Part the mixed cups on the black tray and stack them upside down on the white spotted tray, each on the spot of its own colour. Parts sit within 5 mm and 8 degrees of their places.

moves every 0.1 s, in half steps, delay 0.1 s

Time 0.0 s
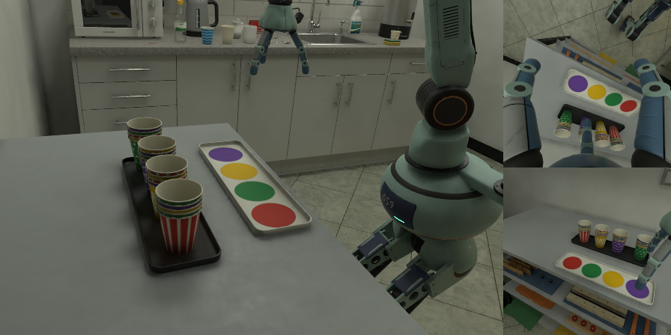C527 R517557514500600500534500406142t500418647i571541647m429541647e603481504

hold
B502502501
B509509502
B517517505
B524524507
B528529508
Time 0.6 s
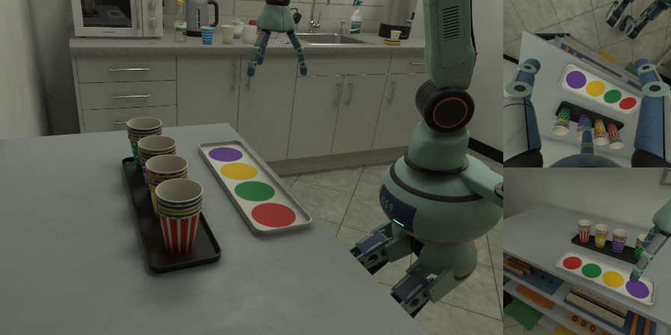C527 R514557507500600500535499406142t500418647i571541647m429541647e601481499

B529531508
B527529508
B523524507
B517517505
B509508503
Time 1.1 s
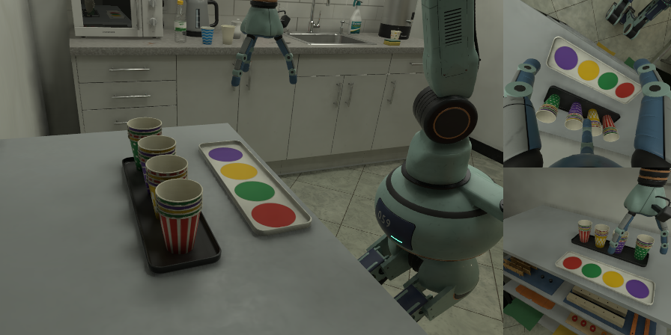C527 R506557484500600500538500408142t500418647i571541647m429541647e593481479

hold
hold
hold
hold
hold
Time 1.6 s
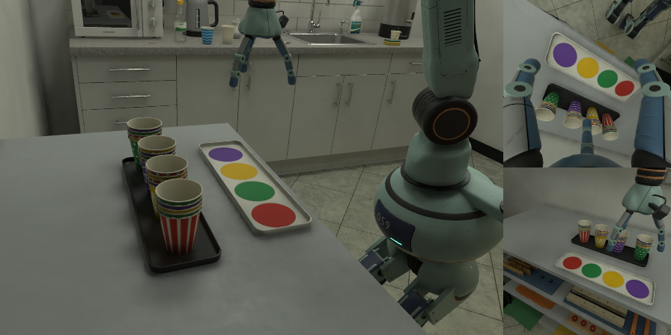C527 R506557483500600500538500408142t500418647i571541647m429541647e592481477

hold
R498500496t500501500i499500500m501500500
R491504476500502500500t500512500i490494500m510494500
R483510448501506502500
R473518418504514505500t500511499i491495499m509495499
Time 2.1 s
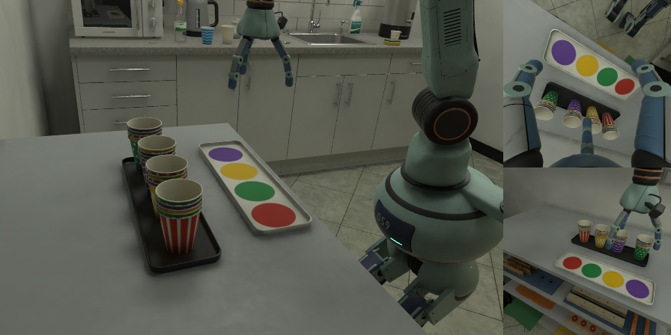C527 R504558479500600500537500407134t500425647i565538647m435538647e591482476

R465522395507524506500t500507499i491495499m509495499
R462524383506530508500t500506500i490495500m510495500
R460524380505530511500t500505500i496497500m504497500
R461524381505530511500t500506500i495497500m505497500
R460524380505530511500t500503500i499499500m501499500
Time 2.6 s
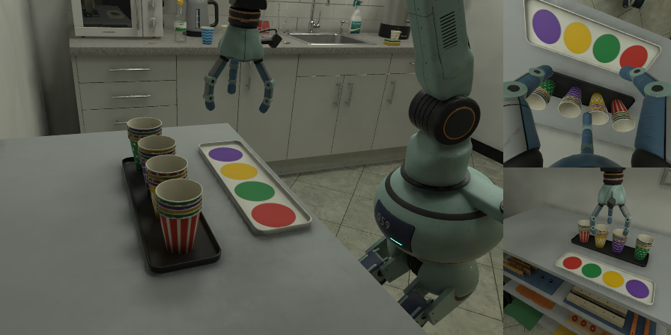C527 R495563454495600506517507402108t500436647i553531647m447531647e582485470

R460526382505530511500t500504501i487492500m513492500
R460526382503530512500t500501500i498499500m501499500
R461524381503530512500t500503500i495497500m505497500
R461524381503528512500i504503500m496503500
R461524386501528513500m497502500
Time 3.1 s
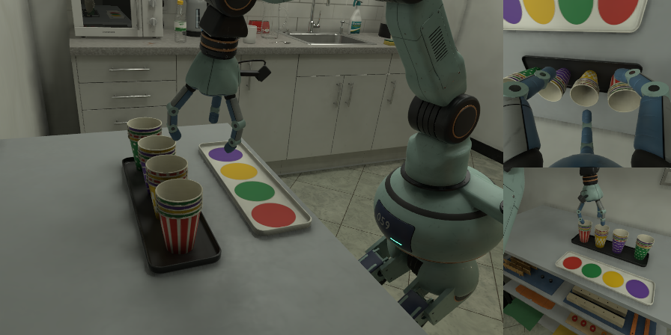C527 R483570418488598515485514402095t500441647i547527647m453527647e567498455

R464522393501526513500
R472518420501520511500i502501500
R482512447501512506500
R490506474500506504500
hold
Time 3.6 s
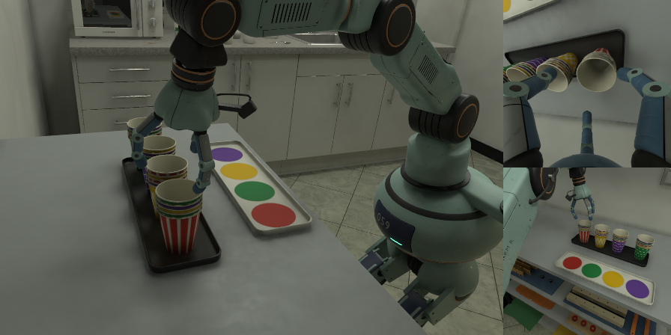C527 R476575396484597520466514407099t500442647i550529647m450529647e556519437

hold
hold
R498500501
hold
R502512499
R505534498
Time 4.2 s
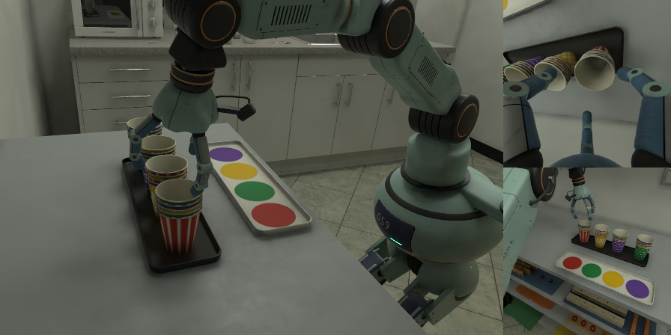C527 R475575396483597520466513407099t500442647i550529647m450529647e555520437

R505558496
R501578497
R500582500t500506500i496498500m504498500
R500570500
R500552500t500512500i490494500m510494500
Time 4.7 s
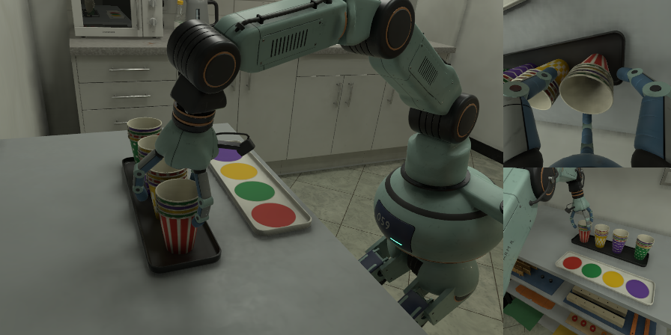C527 R476591395483597520466513407098t500443647i550529647m450529647e555520436

R500536500i490494500m510494500
R500520500i490494500m510494500
Rt500511500i490494500m510494500
R500502500t500502500i498498500m503499500
Rt500507499i493496499m507496499
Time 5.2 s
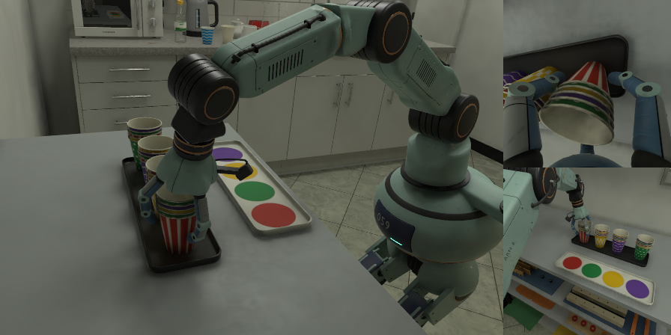C527 R476600395483597520466513407069t500456647i537521647m463521647e554522436

Rt500505499i493496498m507496498
R500486500t500507499i492496498m508495498
R500460500499500498500i492496498
R518450496490498487500
R549458487475496470500
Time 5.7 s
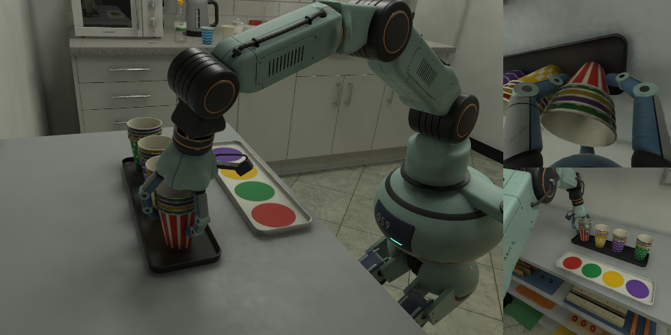C527 R476598395483597520466513407061t500461646i534519646m467519646e555521436

R574478479465494457500
R590502475461494452500
R595520472458494451500
R598526473455492450500
R596526474456492452500
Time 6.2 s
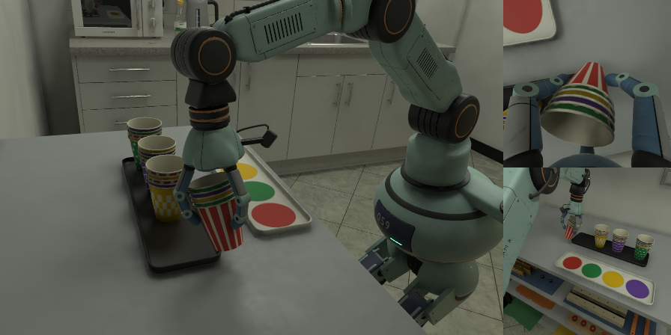C527 R497593389518598489472495404061t500462646i533519646m467519646e556513443

R594528475456494452500
R595528472454496453500
R593528473454496453500i494496499m508497499
R586528476457496458500
R574530479464498464500
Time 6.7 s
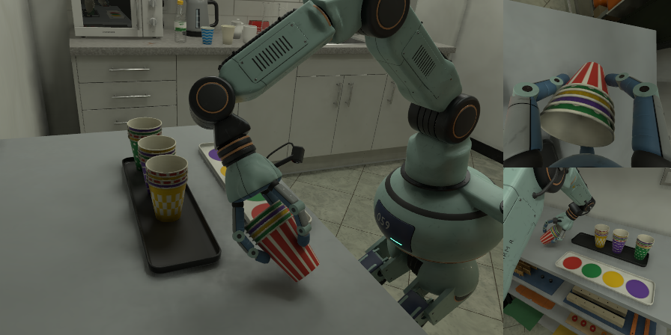C527 R521599381553574458470470409061t500462646i533519646m466519646e554513447

R553526487472498471500
R533524491480498480500
R518518496488500488500
R508508499
R502502499497500499500i492497498m506496498
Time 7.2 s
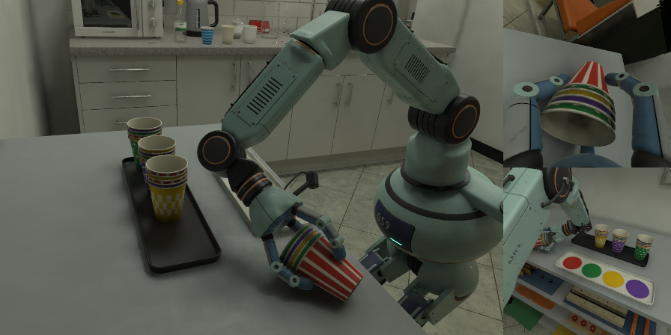C527 R536605376569545443462456419060t500462646i534519647m468520647e550520445

hold
hold
R501508502499502498500
R501516502t500504499i495497499m505498499
R500512500499502498500t500501500i498499500m502499500
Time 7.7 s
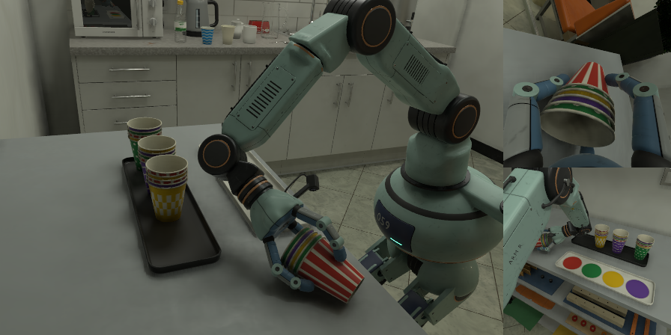C527 R537605376569543442461454420060t500462646i533519646m467519646e550520445

Rt500499500i501501500m499501500
Rt500496500i503502500m497501500
Rt500495500i504503500m496502500
Rt500485500i513507500m487507500
Rt500487500i511506500m489507500
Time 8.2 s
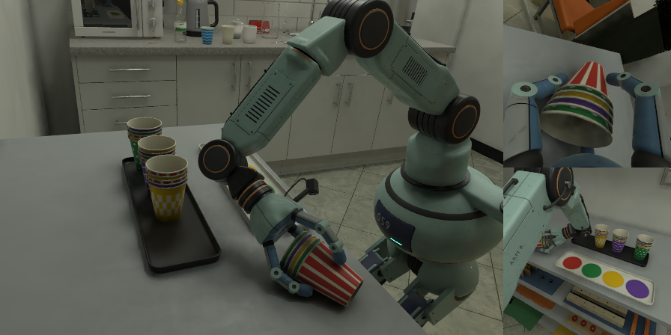C527 R537607376569542441460454421067t500458646i536521646m464521646e549521445

Rt500491500m491505500
hold
hold
R500496500t500495500i503502500m497502500
R500478500t500494500
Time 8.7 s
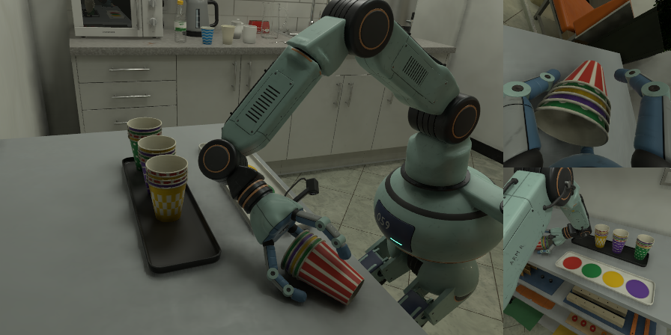C527 R537607376569542441460455421091t500447647i547527646m453527647e549521445

R502458499502500504500t500496500m498501500
R507448497506496519500t500499500
R512448492510492537500t500501500
R515456489516488550500
R517466488521486556500
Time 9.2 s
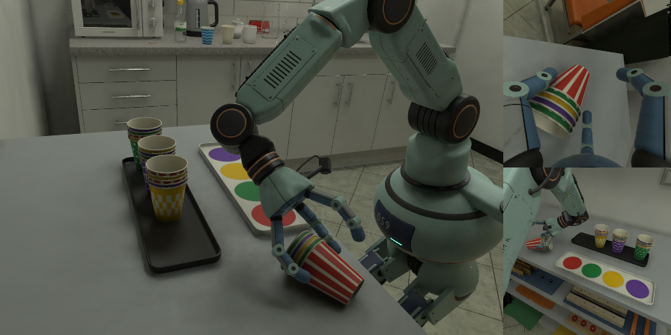C527 R538596375562557446472453417097t500443647i549528647m451528647e557510447

R518468485524484557500
R519470485526482556500
R519472485528478556500
R521474484529478553500t500506500i495497500m505497500
R520474482530478550500t500512500i489494500m510494500
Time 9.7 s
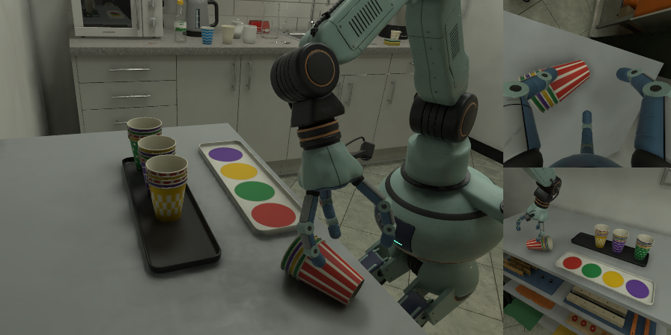C527 R542589372529592473509469405097t500443647i549528647m451528647e576495448

R522474481533476549500m510494500
R524478480536476550500t500507500i496497500m504498500
R524484480537476547500t500499500i499499500m501500500
R524498480540476543500t500504499i494497499m506497499
R524510480543476542500t500501500i499500500m501500500
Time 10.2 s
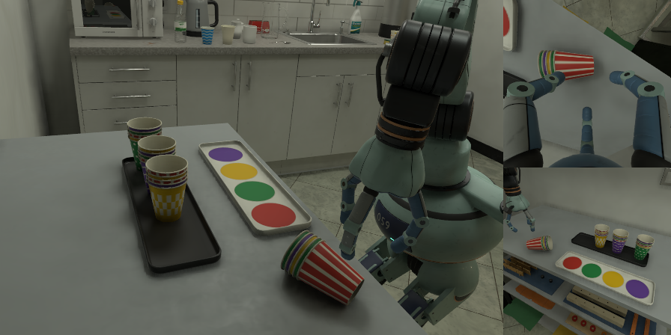C527 R547584368492600502534505406076t500454647i540523647m460523647e587493441

R519522483545476541500t500504500i496497500m505497500
R514532487547478540500t500500501i501500500m499500500
R509536491549480539500m499500500
R506536495550482537500t500499500
R504538498551484534500i501501500
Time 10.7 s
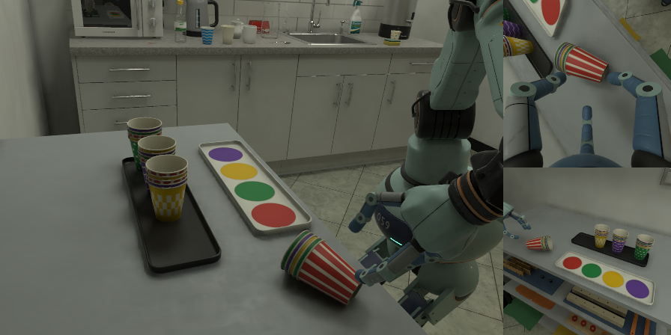C527 R550590364451578539541560432071t500456647i538521646m462522646e594504422

R504540498552484533500
R503538497553486531500
R501536497551490530500
R502530499541494523500
R501522502529496515500
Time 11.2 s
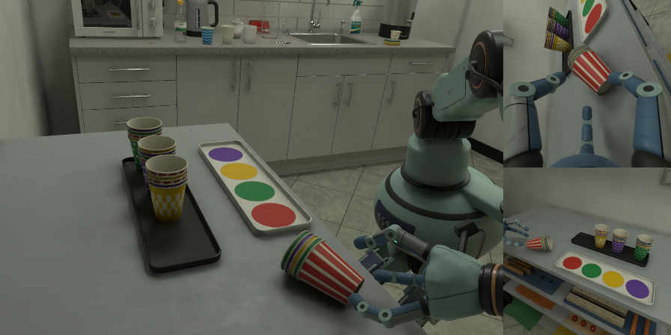C527 R550598364428537559526593473072t500456647i538522646m462522646e599526403

R499512503515498509500
hold
hold
hold
hold
R495516509499500498500
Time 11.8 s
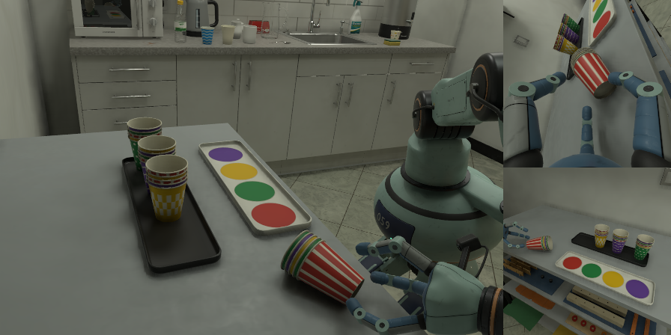C527 R550600365426527561521596482072t500456647i538522646m462522646e600533399

R488530517498500496500
R480532524
R477528526499500498500t500506500i495497500m505497500
R479518521t500512500i490494500m510494500
R482508515499500498500t500512500i490494500m510494500
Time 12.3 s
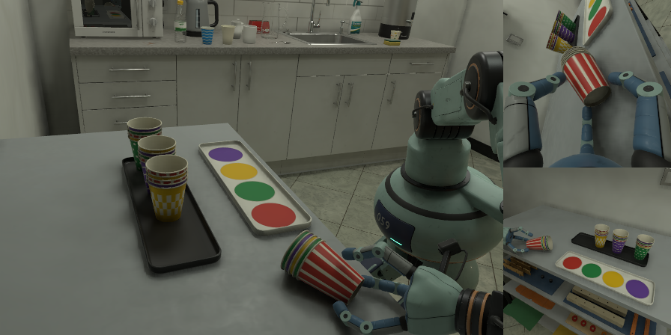C527 R547606369426529561522596482070t500457647i538522646m462522646e597533399

Rt500502500i497498500m503498500
R498502501t500503499i495497499m505497499
R500502500
Rt500506498i493497498m507497498
R500498500499500498500
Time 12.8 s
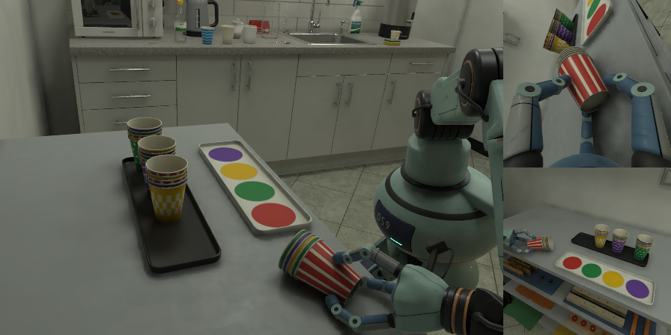C527 R544608371426530561523596481055t500464647i531517647m469517647e596532400

R497492503491500491500t500506499
R493482508482500480500t500505499
R484468514473500466500
R478458519468500458500
R473456523464500455500
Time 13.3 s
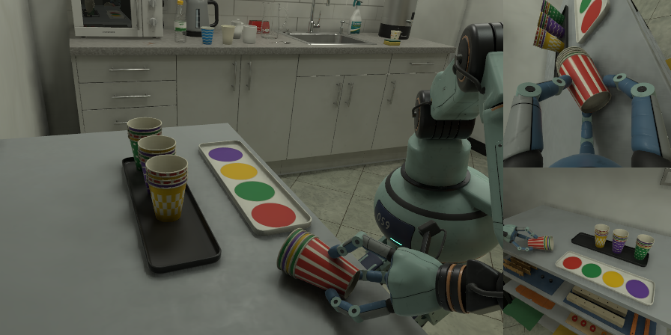C527 R543605372430542557533591473054t500465646i530518646m469517646e594522407

R470458525464500455500
R466460527463500453500
R463464530463500453500
R457470535463500453500
R448474541466500454500
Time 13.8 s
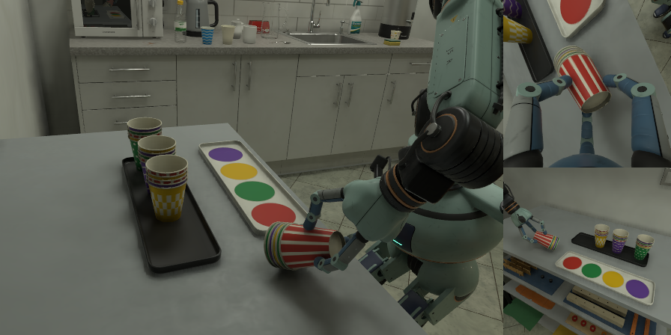C527 R535594379460586533566552446054t500466646i531518646m469517646e587499431

R442482546466500454500
R439492550465500457500
R444500545469500461500
R453508537474500468500
R466512527482500475500
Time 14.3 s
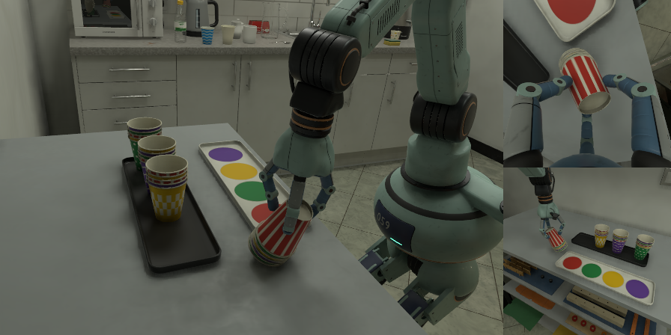C527 R523590389494600504577507437053t500467646i530517646m469517646e578494448

R478512519488500483500t500502500i496498500m505498500
R491510509494500492500t500501500i499500500m502500500
Rt500499500i501501500m499501500
Rt500497500i502502500m498502500
hold
